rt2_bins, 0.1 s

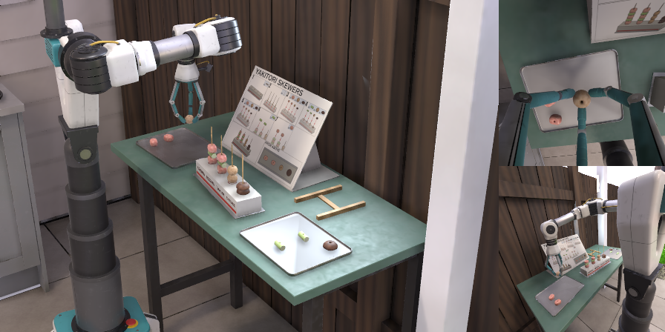R 413 193 115, 1 1 -100, -46 -89 -1, 26, tips 0 -20 199, 17 10 200, -17 10 199. Base. Camera -357 -2137 1156, 35 82 -45, 92 -40 -1

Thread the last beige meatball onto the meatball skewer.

0 127 109 139 128 128 128 238 128 128 128 128 128 128 128 128 128 128 128 128
